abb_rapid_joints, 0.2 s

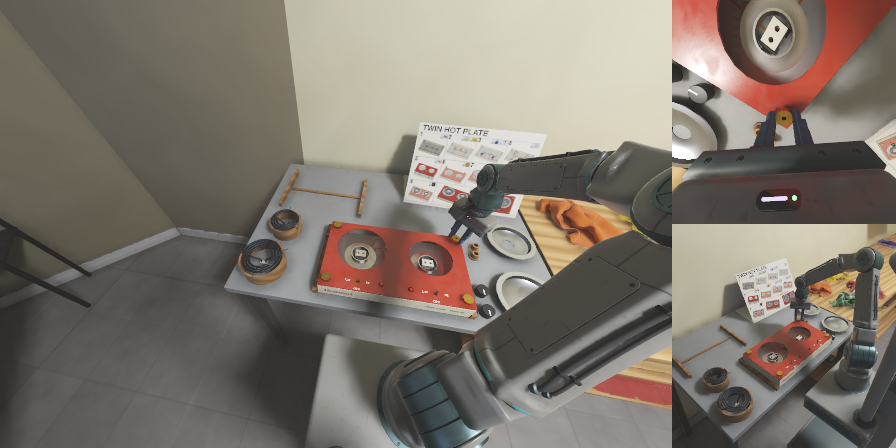R joints 59 29 51 112 -27 52 -125, 492 -135 84, 0 3 -100, 76 66 2, 23. Torso joints 424. Base. Camera 1 163 633, 65 11 -75, 17 -99 0
MoveAbsJ [58.7,29.3,51.4,111.9,-26.8,52.1,-124.9], vmax, fine, tool0;
g_MoveTo 23.0;
Set_torso [423.8];
Set_base [0.0,0.0,0.0];

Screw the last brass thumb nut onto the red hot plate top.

MoveAbsJ [54.1,27.4,45.1,111.9,-23.1,50.3,-105.6], vmax, fine, tool0;
g_MoveTo 0.0;
